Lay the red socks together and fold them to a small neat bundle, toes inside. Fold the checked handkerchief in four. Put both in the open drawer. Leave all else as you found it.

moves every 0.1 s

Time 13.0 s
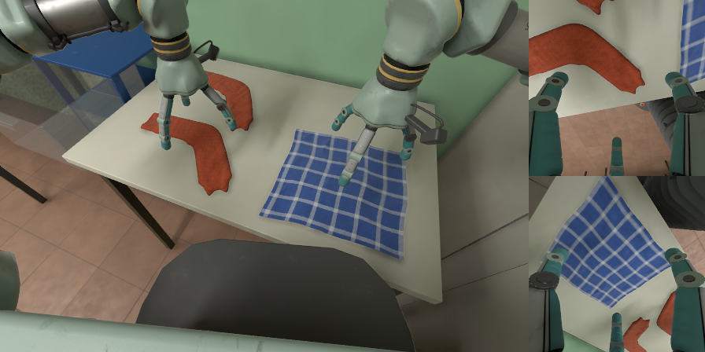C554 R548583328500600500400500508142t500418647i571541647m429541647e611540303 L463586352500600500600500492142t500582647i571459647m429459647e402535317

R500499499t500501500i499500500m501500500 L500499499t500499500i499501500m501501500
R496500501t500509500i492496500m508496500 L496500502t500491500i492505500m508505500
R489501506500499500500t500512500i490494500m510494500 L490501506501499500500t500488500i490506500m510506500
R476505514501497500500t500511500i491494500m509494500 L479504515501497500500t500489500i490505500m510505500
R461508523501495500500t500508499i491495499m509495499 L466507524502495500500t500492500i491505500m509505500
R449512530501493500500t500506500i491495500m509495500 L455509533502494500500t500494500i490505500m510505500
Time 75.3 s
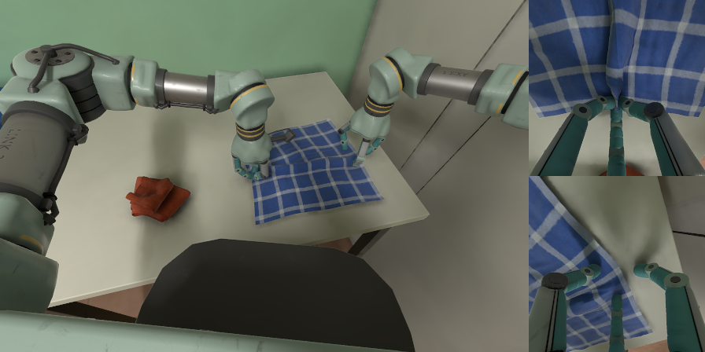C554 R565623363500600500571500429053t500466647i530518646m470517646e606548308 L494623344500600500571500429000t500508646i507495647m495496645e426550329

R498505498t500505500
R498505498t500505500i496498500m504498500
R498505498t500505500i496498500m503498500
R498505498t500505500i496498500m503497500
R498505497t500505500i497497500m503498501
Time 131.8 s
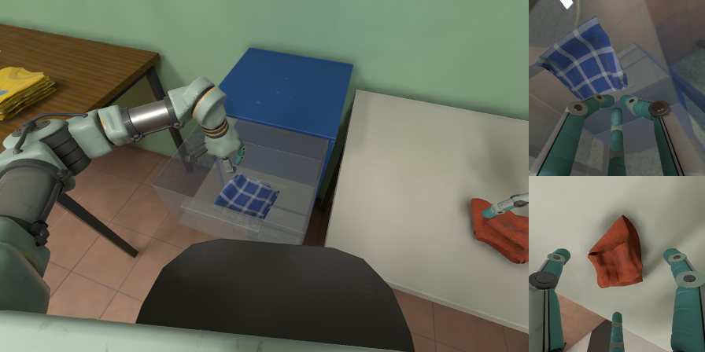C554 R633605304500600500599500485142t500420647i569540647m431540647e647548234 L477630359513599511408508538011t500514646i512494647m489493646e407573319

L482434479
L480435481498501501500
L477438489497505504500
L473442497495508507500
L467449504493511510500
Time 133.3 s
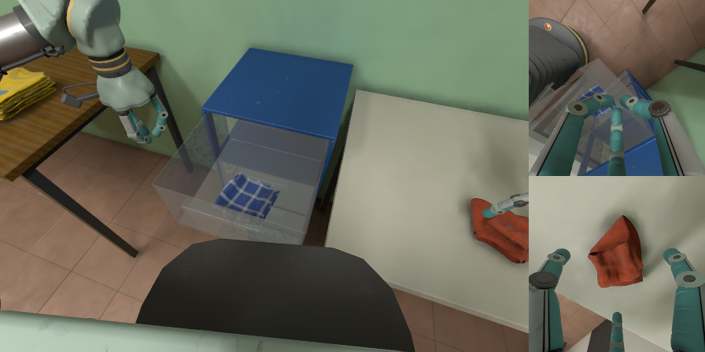C554 R633605304500600500599500485142t500420647i569540647m431540647e647548235 L436591348500600500415500552011t500514646i512494647m489493646e382543304

hold
hold
R499504499
R499512499
R499526499
R499536498
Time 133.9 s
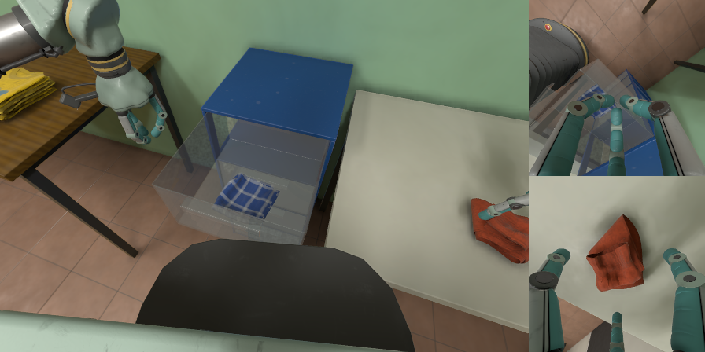C554 R633608304500600500599500485142t500420647i569540647m431540647e647548235 L436591348500600500415500552011t500514646i512494647m489493646e382542303

R499539498
R499535498
R498525499
R499515499
hold
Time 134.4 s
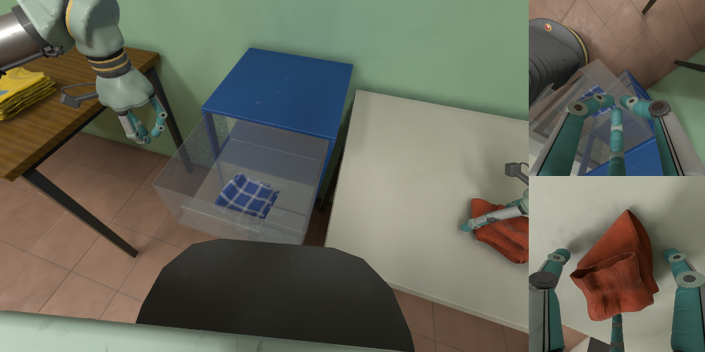C554 R633622304500600500599500485142t500420647i569540647m431540647e647549236 L436591348500600500415500552011t500514646i512494647m489493646e382542303

hold
R499499499
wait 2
Rt500503499i498499499m503498499
Rt500510502i488494503m512492503
Rt500527506i481490505m518489505
Rt500527505i482490504m518489504
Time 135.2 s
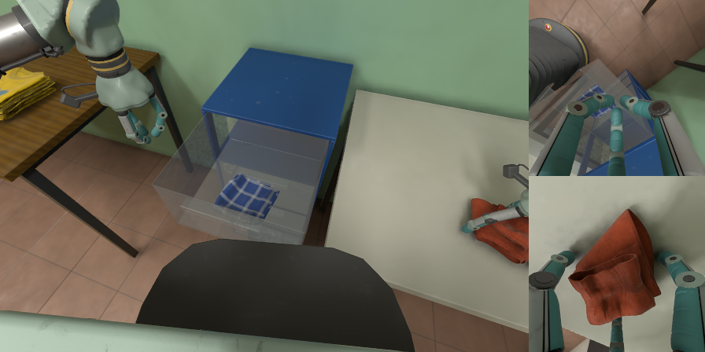C554 R633622304500600500599500485130t500427648i563537648m438536648e647550236 L436591348500600500415500552011t500514646i512494647m489493646e382542303

Rt500527503i482489502m518489502
Rt500527501i482489501m518489501
Rt500527498i482489499m518490499
Rt500527496i483490498m517491498
Rt500524494i482490497
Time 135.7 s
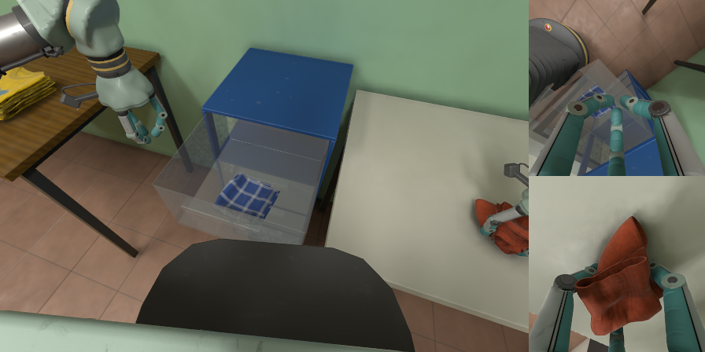C554 R633622304499600500599501485062t500467652i537521651m464520651e647550236 L436591348500600500415500552011t500514646i512494647m489493646e382543304

Rt500509495i482490496m512493497
Rt500499496i483490494m508495496
Rt500493499m507495496
Rt500494500i498499497
Ri504503500m501500499
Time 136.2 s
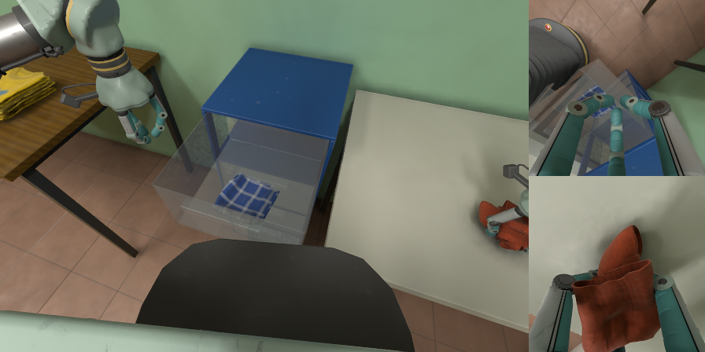C554 R633622304500600500599500485030t500476646i517509645m478512646e647550236 L436591348500600500415500552011t500514646i512494647m489493646e382542303

Rt500498500i505504501m500501500
Ri504503501
hold
hold
R499495499
R499490499
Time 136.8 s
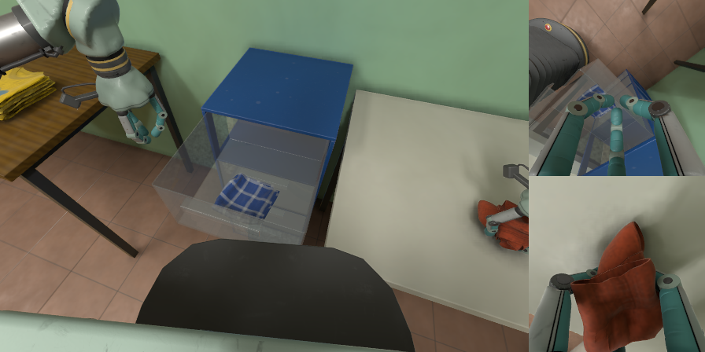C554 R633622304500600500599500485037t500473646i523513646m477513646e647550236 L436591348500600500415500552011t500514646i512494647m489493646e382542303

R496480501
R492470502
R486461504
R481457505500499500500
R481462505
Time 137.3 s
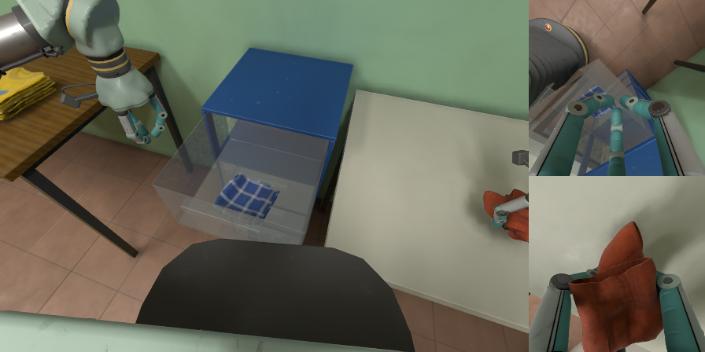C554 R630611305500600500599500485037t500473646i523513646m477513646e647548236 L436591348500600500415500552011t500514646i512494647m489493646e382542303

R485470504
R491482502
hold
hold
hold
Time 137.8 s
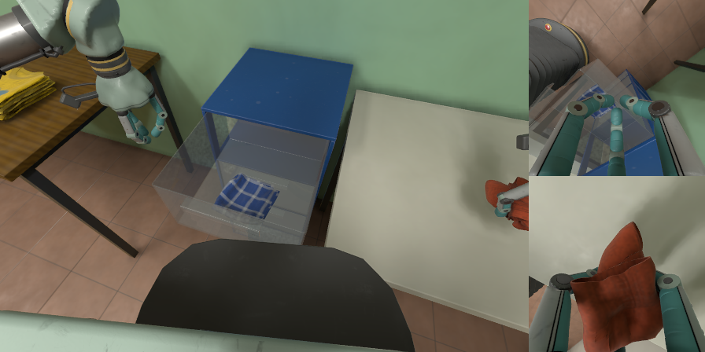C554 R626604306500600500599500486037t500473646i523513646m477513646e647546239 L436591348500600500415500552011t500514646i512494647m489493646e382542303

hold
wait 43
R492496501500502500500
R482493503500504500500
R465488507500507500500
R451483510500510500500e494481532
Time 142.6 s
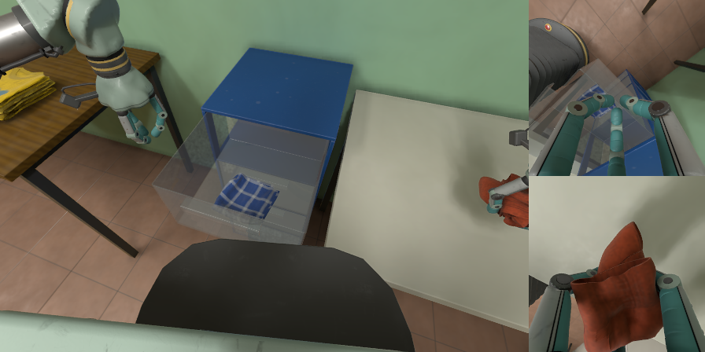C554 R620602308500600500598500481037t500473646i523513646m477513646e646545241 L436591348500600500415500552011t500514646i512494647m489493646e382542303

R439479513500512500500e491478542
R434478514500513500500e488475547
R431481514500514500500
R430485514500514500500
R429490514500515500500
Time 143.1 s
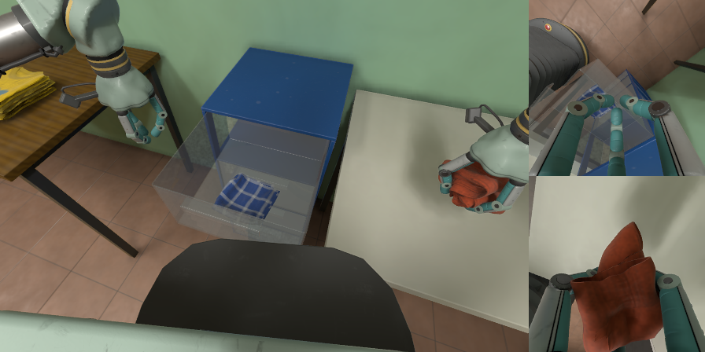C554 R597596313500600500594500465037t500473646i523513646m477513646e642536259 L436591348500600500415500552011t500514646i512494647m489493646e382542303

R428494515500515501500
R427497515500515501500
R427499515500515501500
R427499515501515501500
R428499515501515501500
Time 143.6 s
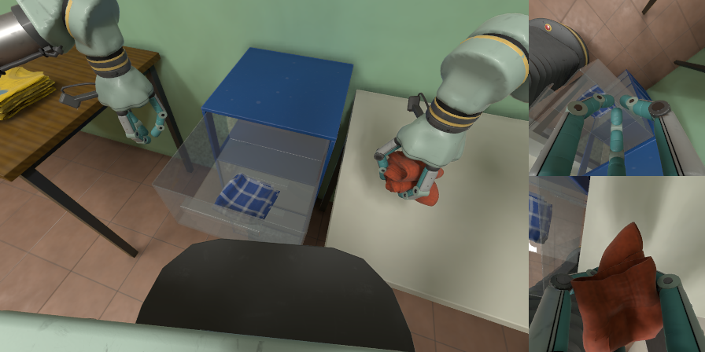C554 R565594320500600500584500446037t500473646i523513646m477513646e628532284 L436591348500600500415500552011t500514646i512494647m489493646e382542303

R428499515501515501500
R428499515500515500500
R428499515500515500500
R429500515500514500500
R430506516500512501500
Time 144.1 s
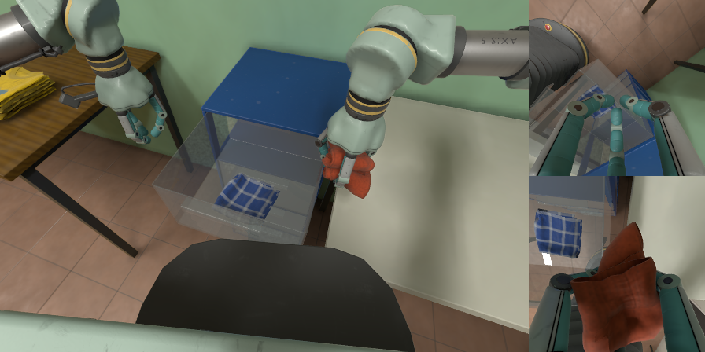C554 R536595326500600500571499430037t500473646i523513646m477513646e606532305 L436591348500600500415500552011t500514646i512494647m489493646e382542303

R433513516501510501500
R440524516
R449535515
R464548511
R478558507
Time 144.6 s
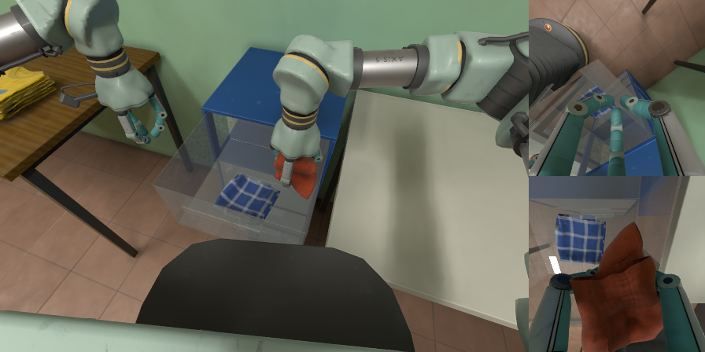C554 R515607332500600500566500425037t500473646i523513646m477513646e585539317 L436591348500600500415500552011t500514646i512494647m489493646e383542303

R490565502
R497569500
R500571499500500500500
R501570499
R501564499
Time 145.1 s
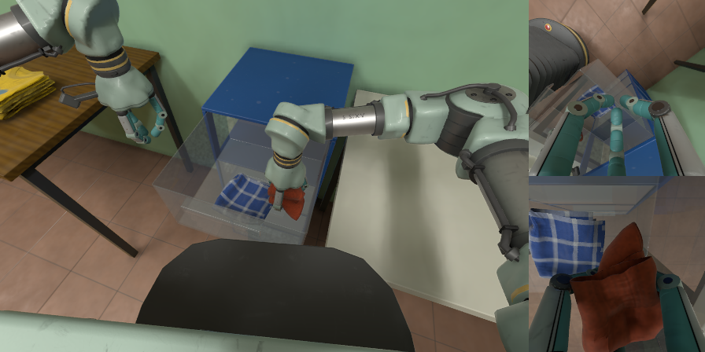C554 R513635333500600499566500425037t500473646i523513646m477513646e580558319 L436591347500600500415500552011t500514646i512494647m489493646e383542303

R501556498
R501544498
R501534498
R501523499
R500515499
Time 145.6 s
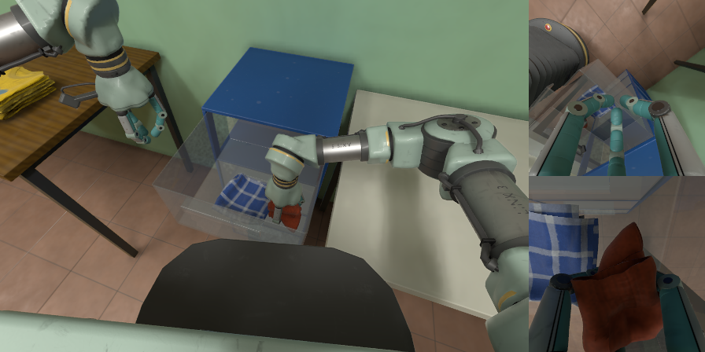C554 R513651332500600500566500425037t500473646i523513646m477513646e578570317 L436591347500600500415500552011t500514646i512494647m489493646e383542303

hold
hold
R501500499
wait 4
R502498499
hold
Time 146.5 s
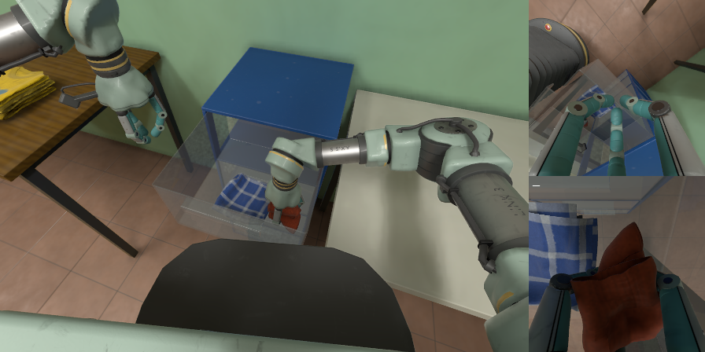C554 R513653332500600500566500425037t500473646i523513646m477513646e578571317 L436591348500600500415500552011t500514646i512494647m489493646e383542303

hold
hold
hold
hold
hold
hold
R501499499
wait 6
Rt500483500i512507500m488507500
Rt500475502i517510503m483510503
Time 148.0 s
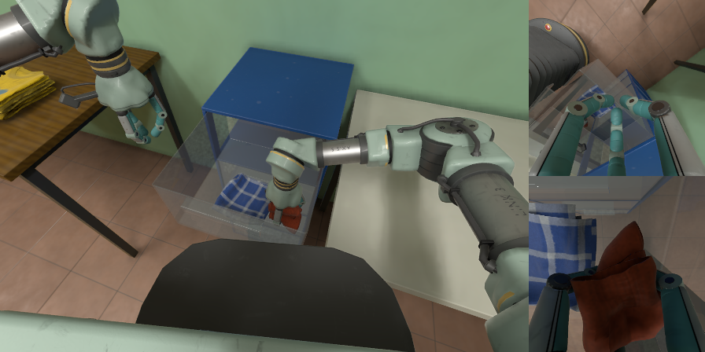C554 R514653333500600500566500425042t500470647i525514647m475514646e578571317 L436591348500600500415500552011t500514646i512494647m489493646e383542303

Rt500475502i517510503m483510503
Rt500479500i517510501m483510501
Rt500487498i513508498m486508498
Ri512507497m488507497
hold
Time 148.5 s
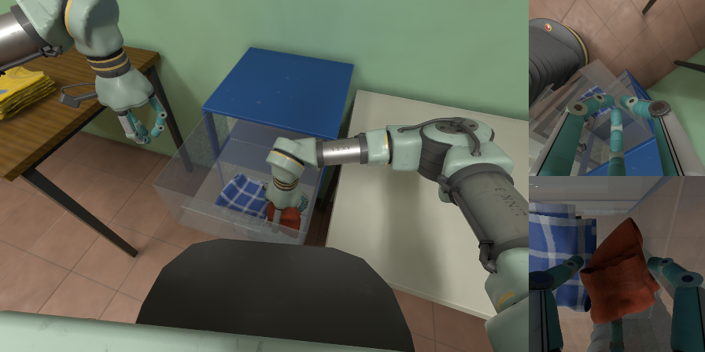C554 R514653333500600500566500425103t500439647i550529647m450529647e578571317 L436591348500600500415500552011t500514646i512494647m489493646e383542303

Rt500499500
Rm498501500
hold
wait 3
R501496499
R501492499
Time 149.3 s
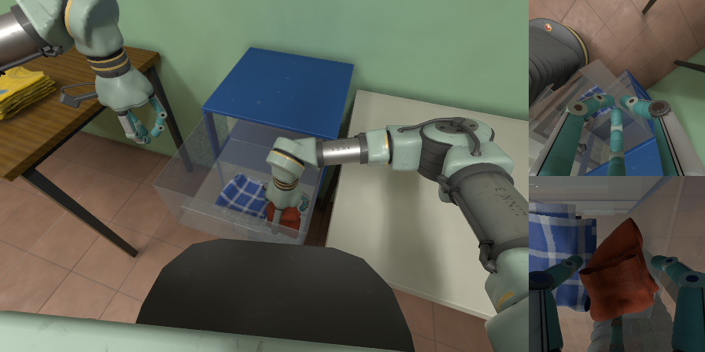C554 R514653332500600500566500425108t500438647i553531646m446531647e578571317 L436591348500600500415500552011t500514646i512494647m489493646e383542303

R501484499
R500475499
R500463499
R500453499
R501443499
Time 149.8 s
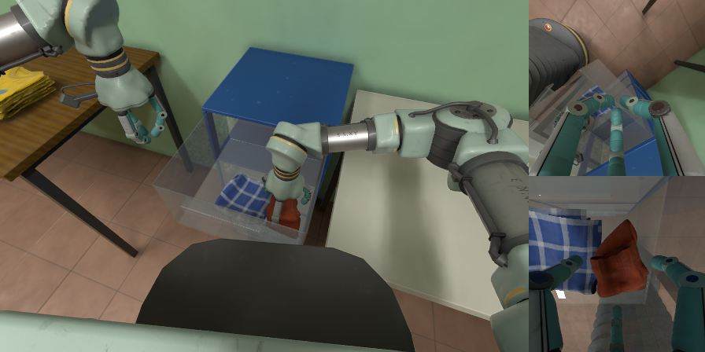C554 R513641332500600500566500425108t500438647i553531646m446531647e580564318 L436591348500600500415500552011t500514646i512494647m489493646e383542303

R501436499
R501431499
R501430499
R502431498
R504433497
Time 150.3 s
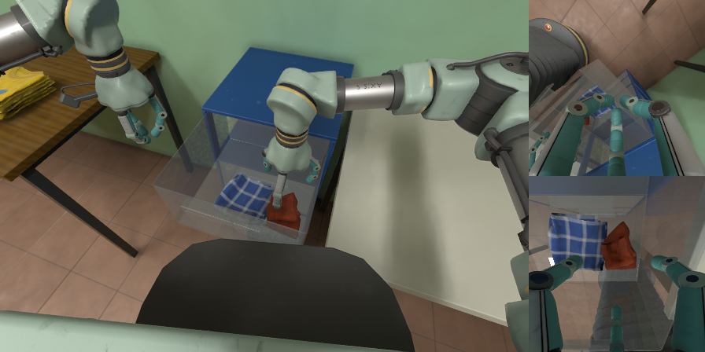C554 R514614333500600500566500425108t500438647i553531646m446531647e582547318 L436591348500600500415500552011t500514646i512494647m489493646e383542303

R514441491
R525450486
R539462478
R549471473
R554477470
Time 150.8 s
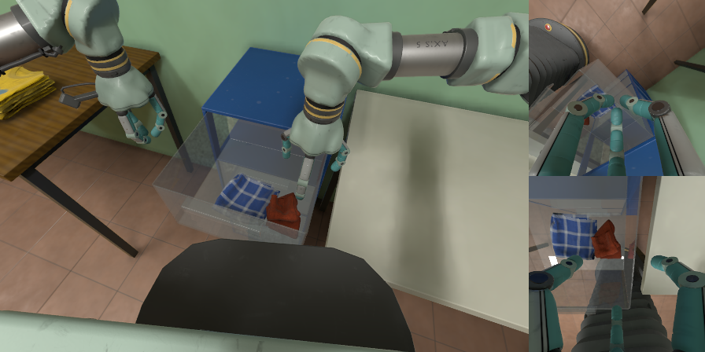C554 R526597326500600500566500425108t500438647i553531646m446531647e593534313 L436591348500600500415500552011t500514646i512494647m489493646e383542303

R553481471
R543485476
R531489482
R518493489
hold
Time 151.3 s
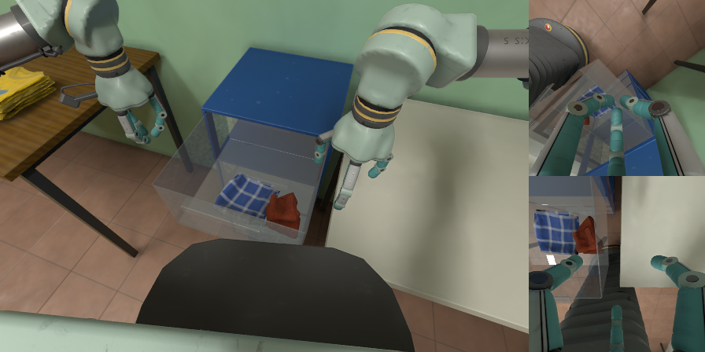C554 R540592319500600500566500425108t500438647i553531646m446531647e608530303 L436591348500600500415500552011t500514646i512494647m489493646e382542303

hold
hold
hold
Lt500513500i507495499m492496499
Lt500518502i510494501m489494502
Lt500519503i511493502m487493503
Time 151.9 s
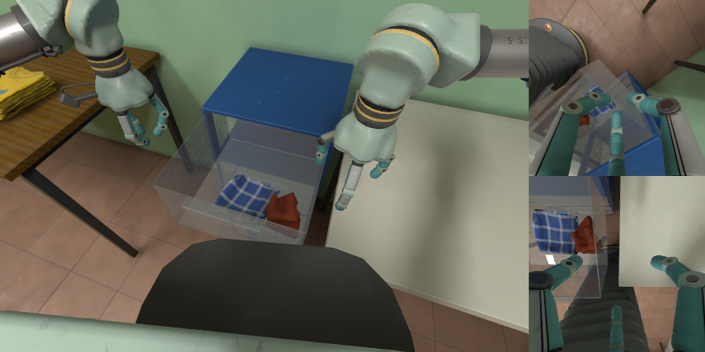C554 R540592318500600500566500425108t500438647i553531646m446531647e609530303 L436591348500600500415500552030t500527648i518490647m481489647e382542303

Lt500521502i514492503m486492503
Lt500520500i513492502m487492502
Lt500519499i513493501m488493501
Lt500517498i512493500m488493500
Li512493499m488493499
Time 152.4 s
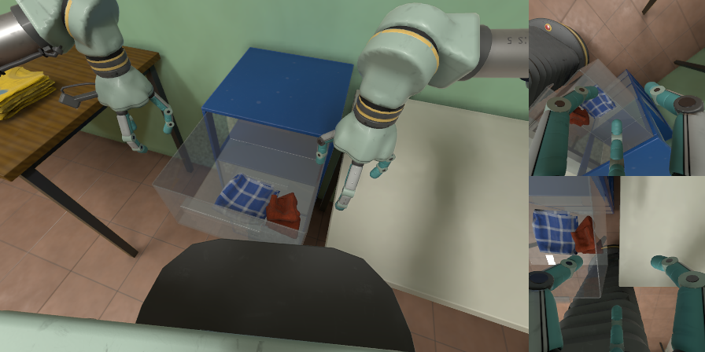C554 R540592318500600500566500425108t500438647i553531646m446531647e609530303 L436591348500600500415500552077t500556648i536479649m463479649e382542303

Li512493498m488493498
Li512493498m488493498
Li511494498m490494498
hold
Lm497498499
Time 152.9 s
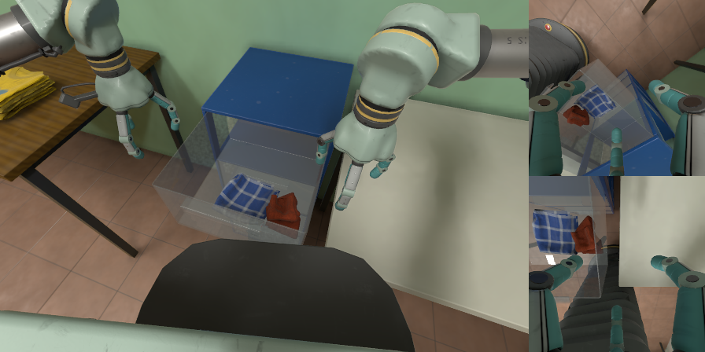C554 R540592318500600500566500425108t500438647i553531646m446531647e609530303 L436591348500600500415500552102t500559647i551471647m449470647e382542303

hold
hold
hold
L502498499
hold
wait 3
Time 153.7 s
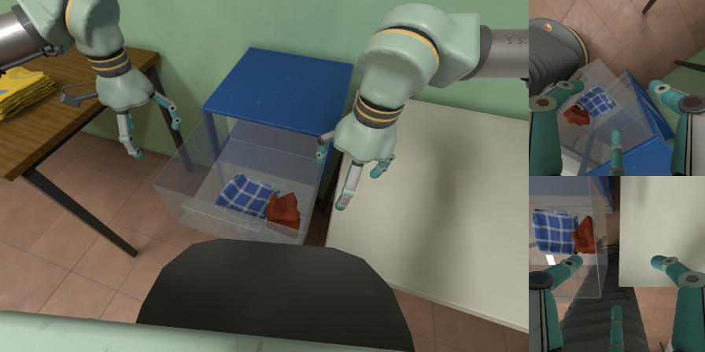C554 R540592318500600500566500425108t500438647i553531646m446531647e609530303 L436591348500600500415500552103t500559647i552470647m448470647e383542303

hold
hold
hold
hold
hold
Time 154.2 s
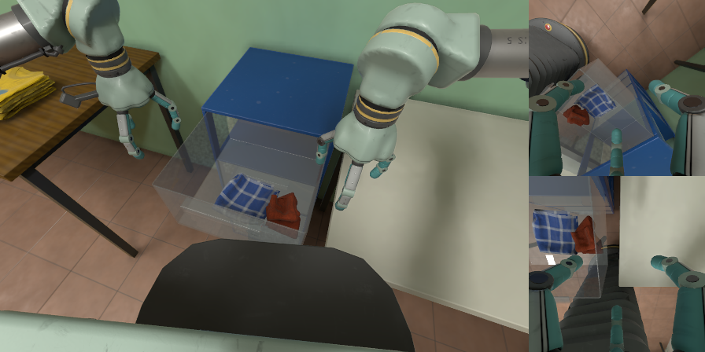C554 R540592318500600500566500425108t500438647i553531646m446531647e609530303 L436591348500600500415500552103t500559647i552470647m448470647e383542303

done
